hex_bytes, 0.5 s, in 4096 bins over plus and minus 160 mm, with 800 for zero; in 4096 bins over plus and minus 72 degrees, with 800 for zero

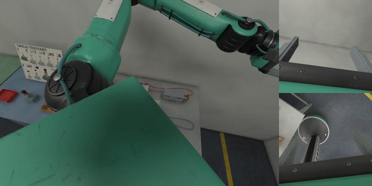R 531 251 -96, 0 100 0, 54 0 -84, 110. L 459 217 248, 92 11 -38, -13 99 -3, 110. Base. Head 57 56. Camera 846, 0 83 56, 100 0 0

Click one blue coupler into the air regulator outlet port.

7FF804800800800800000D37CA47296B4B57C4C000800800800800800
